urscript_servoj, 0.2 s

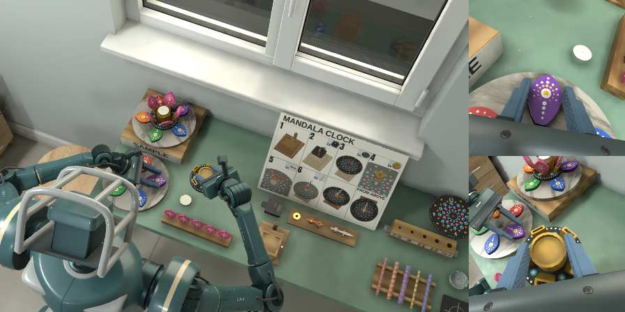R joints 31 40 -26 118 -114 71 -10, 485 -120 190, 44 63 -64, 82 -57 0, 46. L joints 37 41 -58 99 -99 43 -37, 474 53 40, 25 -75 -62, -95 -31 0, 42. Torso joints 363. Base. Camera -296 -405 1759, 48 13 -87, 36 -93 7
servoj([0.5398, 0.7027, -0.4498, 2.0640, -1.9935, 1.2321, -0.1783]) # right
rq_move(148) # right
servoj([0.6488, 0.7070, -1.0103, 1.7197, -1.7336, 0.7500, -0.6534]) # left
rq_move(157) # left
set_torso([0.363])
set_base([0.000, 0.000, 0.0000])

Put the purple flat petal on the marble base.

rq_move(175) # right
servoj([0.6459, 0.7048, -1.0114, 1.7139, -1.7322, 0.7469, -0.6605]) # left
rq_move(182) # left
